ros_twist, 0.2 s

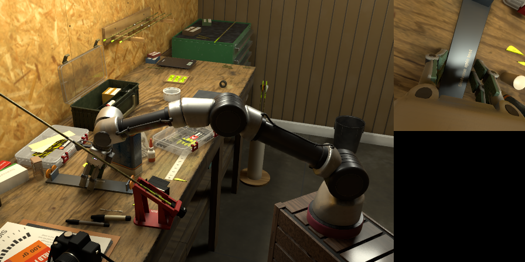R 946 -564 24, 27 -21 -94, -63 -78 0, 60. Camera 1215 691 852, -43 -78 -46, -88 47 2

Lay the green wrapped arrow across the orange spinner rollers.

twist: {linear: {x: -0.014, y: 0.002, z: 0.000}, angular: {x: 0.00, y: 0.00, z: -0.10}}
gripper: {position: 0.050}
